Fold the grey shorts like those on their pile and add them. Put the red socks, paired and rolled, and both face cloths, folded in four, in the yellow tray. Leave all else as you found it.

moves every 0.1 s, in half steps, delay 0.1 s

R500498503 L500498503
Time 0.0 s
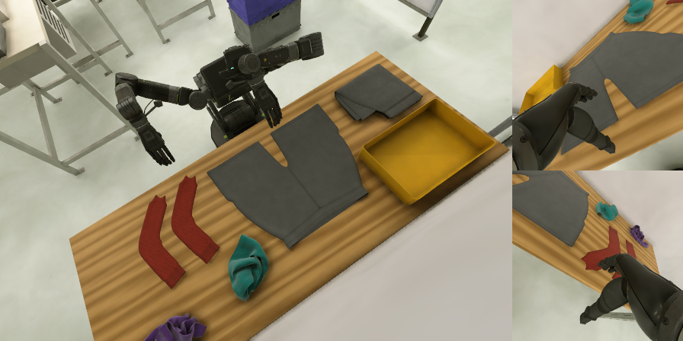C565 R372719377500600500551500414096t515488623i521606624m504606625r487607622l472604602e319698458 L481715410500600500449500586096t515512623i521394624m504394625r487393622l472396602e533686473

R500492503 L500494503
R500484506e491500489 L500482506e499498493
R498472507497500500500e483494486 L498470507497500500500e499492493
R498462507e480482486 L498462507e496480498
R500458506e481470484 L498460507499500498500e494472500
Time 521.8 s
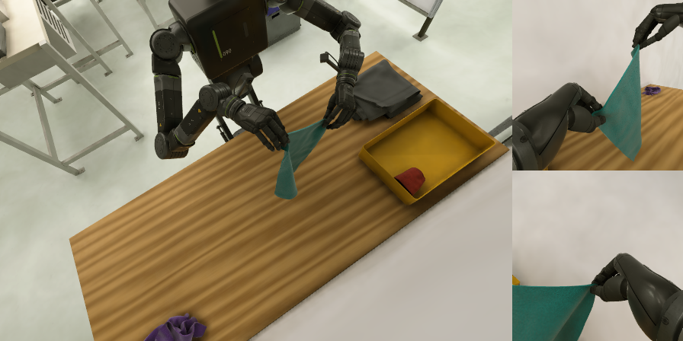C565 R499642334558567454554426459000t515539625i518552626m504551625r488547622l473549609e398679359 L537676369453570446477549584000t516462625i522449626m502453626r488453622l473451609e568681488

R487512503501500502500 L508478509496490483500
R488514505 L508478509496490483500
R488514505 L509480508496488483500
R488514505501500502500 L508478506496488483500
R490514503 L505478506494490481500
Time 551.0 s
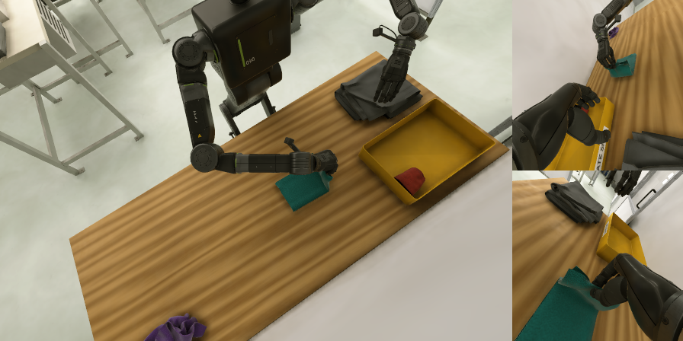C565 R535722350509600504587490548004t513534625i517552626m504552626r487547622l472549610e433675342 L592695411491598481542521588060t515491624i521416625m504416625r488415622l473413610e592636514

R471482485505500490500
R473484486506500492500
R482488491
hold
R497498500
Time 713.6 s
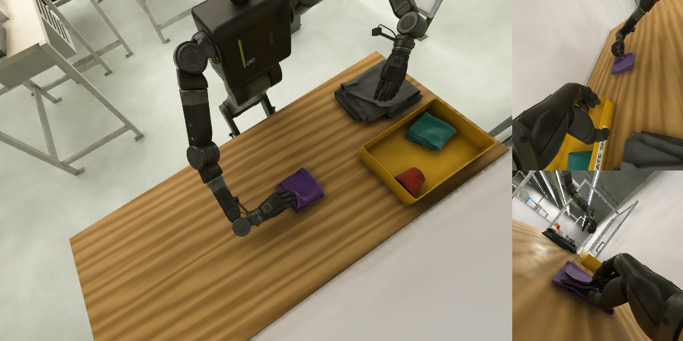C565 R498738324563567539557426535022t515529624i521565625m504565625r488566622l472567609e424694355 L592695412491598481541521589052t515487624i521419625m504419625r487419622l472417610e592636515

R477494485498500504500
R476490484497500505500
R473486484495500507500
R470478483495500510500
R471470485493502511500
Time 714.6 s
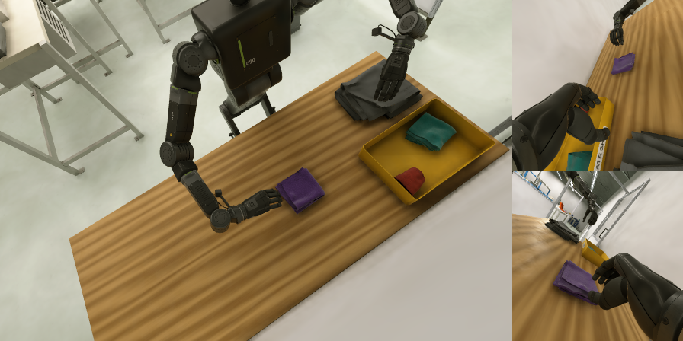C565 R484718321549585522577447535022t515529624i521565625m504565625r488566622l472567609e396686356 L592695412491598481541521589052t515487624i521419625m504419625r487419622l472417610e592636515

R490432522491516518500
R493456514496510511500
hold
hold
R502500499
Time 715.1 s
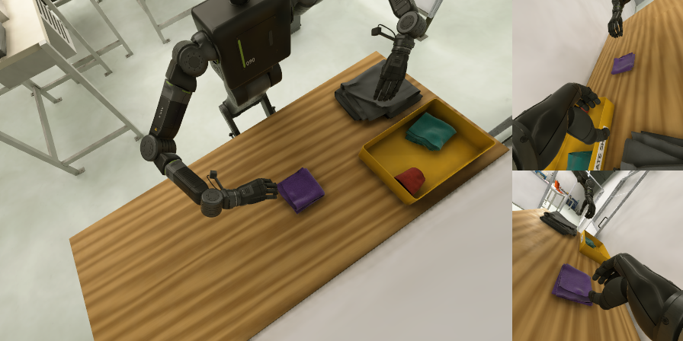C565 R482711324543589517583453531022t515529624i521565625m504565625r488566622l472567609e387680357 L592695412491598481541521589052t515487624i521419625m504419625r487419622l472417610e592636515

hold
hold
R500500500
hold
R500500500
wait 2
R496496498500502500500 L479502473500508500500
R493492498500504500500 L456508445500514500500
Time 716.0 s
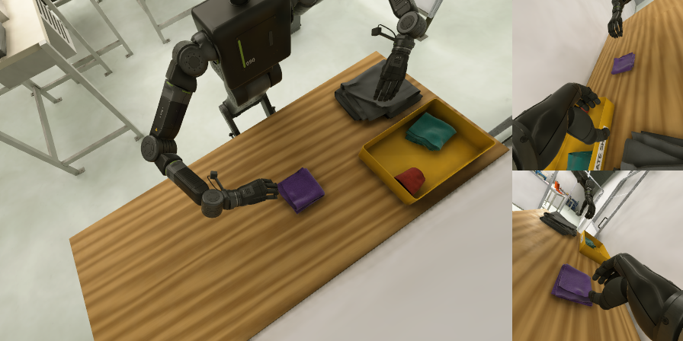C565 R483711324544588517583453531022t515529624i521565625m504565625r488566622l472567609e387680357 L591695412491598481541521589052t515487624i521419625m504419625r487419622l472418610e593638513

R492492497500506500500 L447510435500516500500
R493492495500506500500 L447510435500516500500
R492492497500504500500 L448512436500516500500
R492492497498504501500 L450514438500516500500
R492492497498506501500 L447516438499518498500
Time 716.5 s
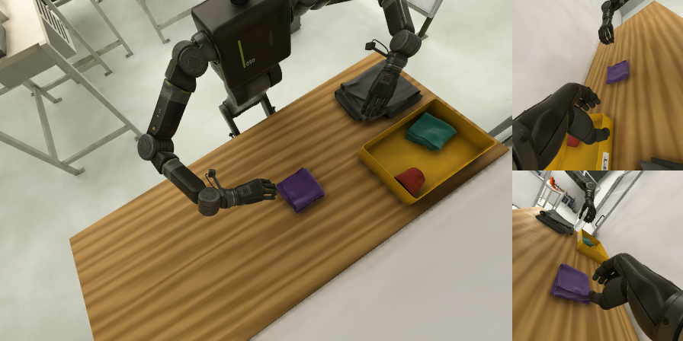C565 R481709323544589515584454528022t515529624i521565625m504565625r488566622l472567609e384678358 L577699395488598483554521581052t515487624i521419625m504419625r487419622l472417610e598652496

R492490497500506500500 L447518440499518498500
R492490499500504500500 L447518440500516500500e505532425
R492492499500504500500 L448520442500516500500
R493492498500506500500 L448520442499514498500
R493490498501506502500 L446522443499514498500
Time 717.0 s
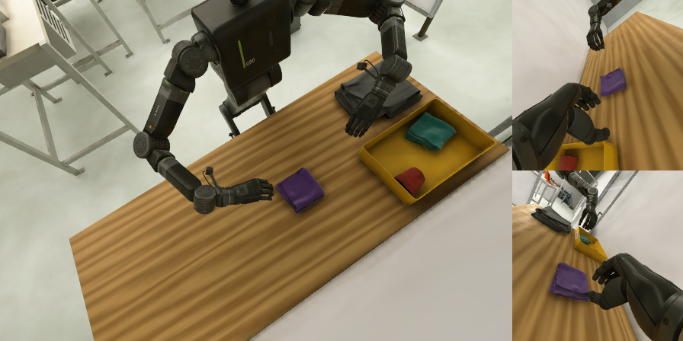C565 R479707322544589512586454524022t515529624i521565625m504565625r488566622l472567609e381676359 L563704378486598485567521572052t515487624i521419625m504419625r487419622l472417610e598662475

R493490498501506502500 L446522443500512500500
R493490498 L448520442500512500500
R492492499498504501500 L449522443498512501500
R492492499498506501500 L448526445498510501500
R493490498500506500500 L447530448499510498500e473518431
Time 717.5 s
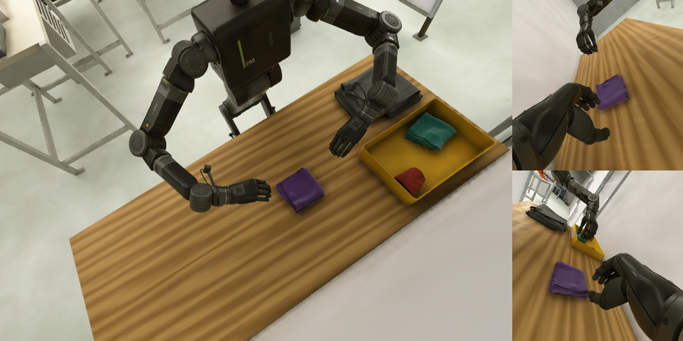C565 R477705321544589510587455519022t515529624i521565625m504565625r488566622l472567609e378674359 L548711362484598487575521563052t515487624i521419625m504419625r487419622l472417610e593670454

R493490498500504500500 L449532449499512498500e470516434
R493490501500504500500 L451534452497514500500e464520436
R493490501498506501500 L451540455500514500500
R494490500498506501500 L453548461500512500500
R494490500500506500500 L458558470499512498500
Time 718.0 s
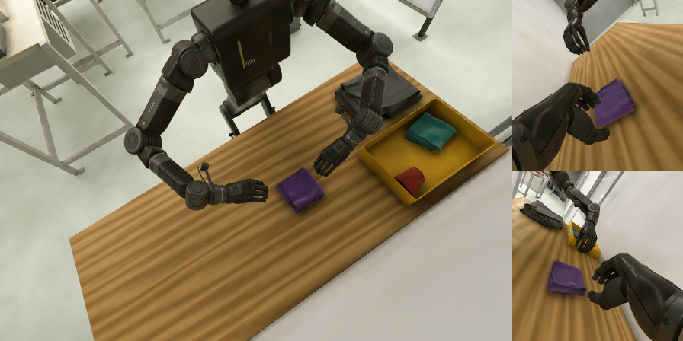C565 R474703319544590507588456515022t515529624i521565625m504565625r488566622l472567609e375671360 L533723347482598490582520553052t515487624i521419625m504419625r487419622l472417610e582676437

R493490501500504500500 L466566479499508498500
R493490501498504501500 L476564487497506500500
L488540495
L497512500
L501498502500500500500
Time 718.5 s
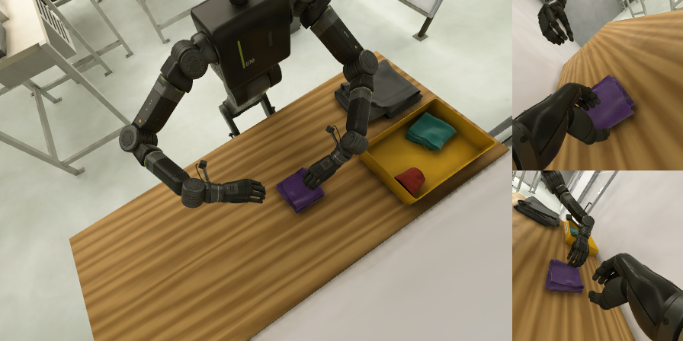C565 R473702319544590505589456512022t515529624i521565625m504565625r488566622l472567609e373669361 L527736343482598490585521548052t515487624i521419625m504419625r487419622l472417610e574682432

hold
hold
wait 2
R501496504 L503498503
hold
R501496504 L503498503
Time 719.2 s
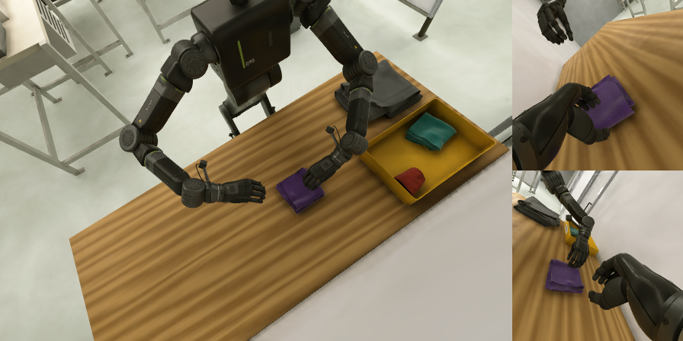C565 R473701319544590506589456512022t515529624i521565625m504565625r488566622l472567609e373669361 L528736343482598490585520548052t515487624i521419625m504419625r487419622l472417610e574681431

hold
hold
L500508503
L500520503
L498524501
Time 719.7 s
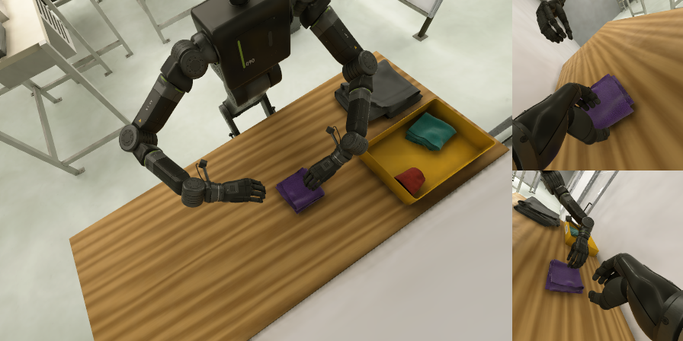C565 R473701319544590505589456512022t515529624i521565625m504565625r488566622l472567609e373669361 L528738343482598490585520548052t515487624i521419625m504419625r487419622l472417610e573682431

L498522501
L500516503
L501510502
L501506502
L500506503
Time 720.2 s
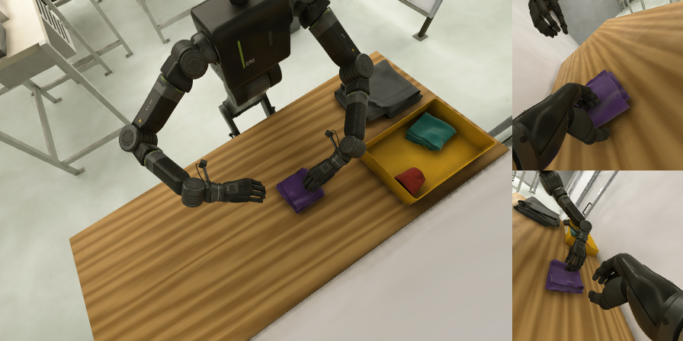C565 R473701319544590505589456512022t515529624i521565625m504565625r488566622l472567609e373669361 L527743343482598490585521548052t515487624i521419625m504419625r487419622l472417610e571684431

hold
Li500501501
Lt501500500
hold
Li501500500
hold
Lt501497500i500503500m500503501r500503500l500501500
L498504501498500501500t500495500i500505500m500505500r500505500l500503500
L494504500498500504500i500505500m500505500r500505500l500503500
L494504500498500504500t500495500i500506500m500506500r500505500l500503500
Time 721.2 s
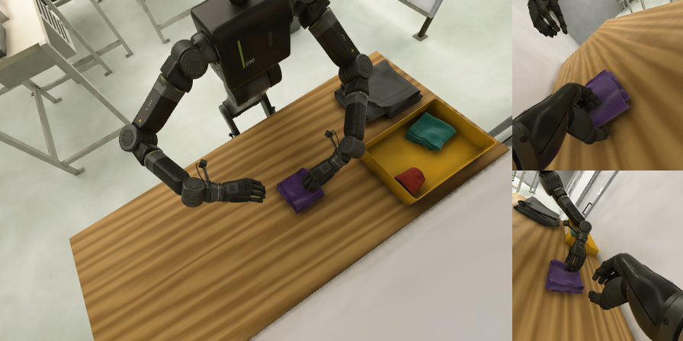C565 R473701319544590505589456512022t515529624i521565625m504565625r488566622l472567609e373669361 L527743343481597489585522548045t515484624i521424626m504424625r488424622l472420610e570685431

L496504501497500505500t500496500i500506500m500505500r500505500l500503500
L496504501495500507500t500496500i500506500m500505500r500505500l500503500
L496504501497500508500t500496500i500507500m500506500r500505500l500503500
L496504501497500508500t500496500i500507500m500505500r500505500l500504500
L496504501497500508500t500496500i500508499m500506500r500505500
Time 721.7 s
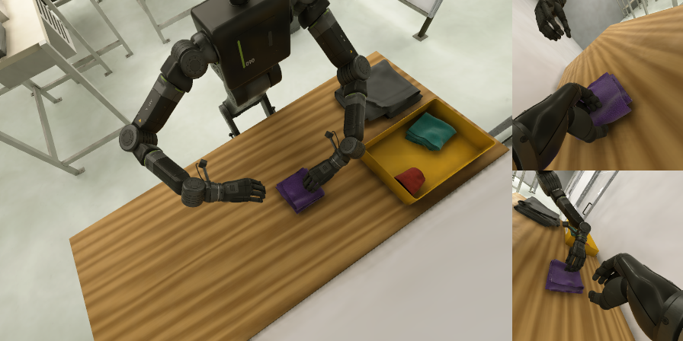C565 R473701319544590505589456512022t515529624i521565625m504565625r488566622l472567609e373669361 L525743342475596485583529547032t515479624i521432626m504431626r488432622l472425610e569687432

L497506500495500510500t500496500i500508499m500506500r500505500l500504500
L497506500493500511500t500496500i500508499m500506499r500505500l500504500e493508504
L496504501t500496500m500506500r500505500l500504500
L496504501498500504500t500496500i500506500m500506500r500506500l500505500
L494504500t500495500i500506500m500506500r500506500l500505500
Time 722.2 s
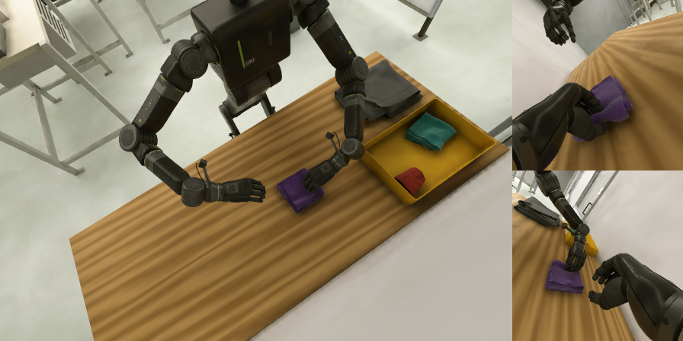C565 R473701319544590505589456512022t515529624i521565625m504565625r488566622l472567609e373669361 L524743341469593482581536546021t515475624i521440626m504439626r487440622l472432610e568688432

L494502500t500495500i500507499m500506499r500506500l500506500
L496502501498500504500t500494500i500508499m500507499r500506500l500506500
L498504501495500507500t500498499i500508499m500506499r500506499l500506500
L500504503t500498499i499502499m500506499r500507499l500506500
Lm500506499r500506499l501506500
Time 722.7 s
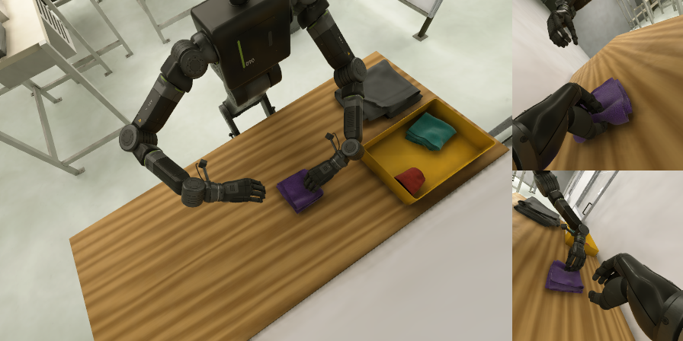C565 R473701319544590505589456512022t515529624i521565625m504565625r488566622l472567609e373669361 L523742341466592480580539545015t515475625i521444626m504445626r487448622l472441610e567689432

Lm500506500r500506500l501506500
Lm500506500l500506500
Lt500496500m500502499r500502500l500506499
Lt501485497i500507498m500504497
Lt502474493i500512496m501507496r501501499l500503500
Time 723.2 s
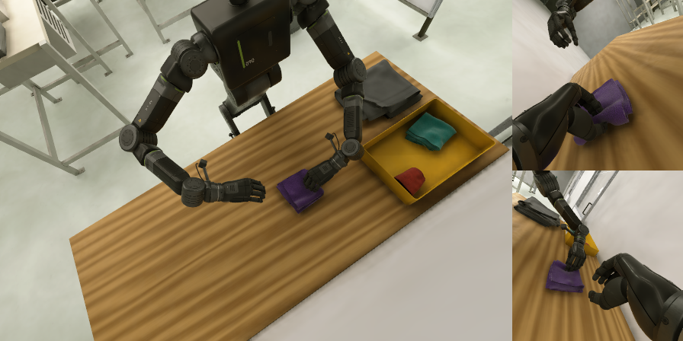C565 R473701319544590505589456512022t515529624i521565625m504565625r488566622l472567609e373669361 L523742340466592480580540545013t515474625i521444625m504447626r487451622l472449609e567689432

Lt504468488i499516493m501510495
Lt504470489r500502499
Li498516493m501511495
hold
Lt504472489i500517493
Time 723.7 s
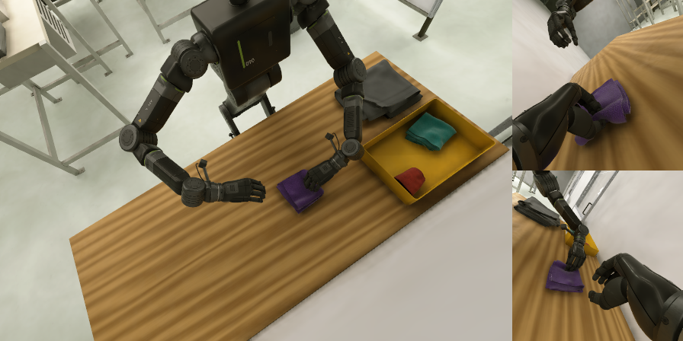C565 R473701319544590505589456512022t515529624i521565625m504565625r488566622l472567609e373669361 L523742341466592480580540545007t514469624i518445625m505448626r487451622l472451610e567689432

Lm500511495
L500492503t504471489
L500480503m500512495
L498470501i498516494
L498466501502500499500i498517493m501513494
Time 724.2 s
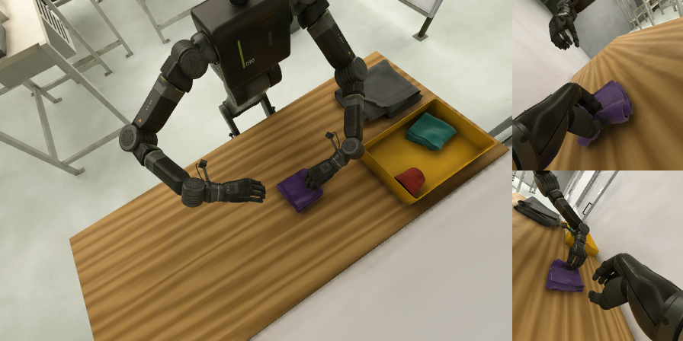C565 R473701319544590506589456512022t515529624i521565625m504565625r488566622l472567609e373669361 L523739341466592480580539545005t514468624i521447625m504448627r487452622l472451610e568688433

L498466501t504471488
L497466500t504470488i499518493r501501500
L496466498502500499500t504469488
L496466498
L498478501i497517492
